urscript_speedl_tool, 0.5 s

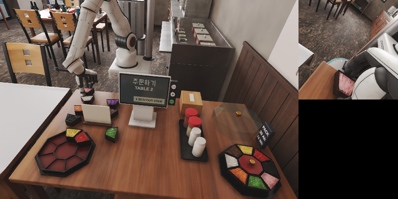R -391 682 993, -1 100 0, 9 0 100, 70, tips 22 20 177, 34 111 178, 9 112 178, -14 57 93, -31 55 85. Base. Camera 719, 3 60 80, 100 -5 0

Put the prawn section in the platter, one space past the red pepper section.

speedl(in_tool([0.000, 0.000, 0.000, 0.00, 0.00, 0.00]), a=5)
rq_move(185)
set_thumb([0.000, 0.026, 0.000])
set_index([0.000, -0.022, -0.001])
set_middle([0.000, -0.024, -0.001])
set_ring([0.000, 0.000, 0.000])
set_little([0.000, 0.000, 0.000])
set_base([0.000, 0.000, 0.000])
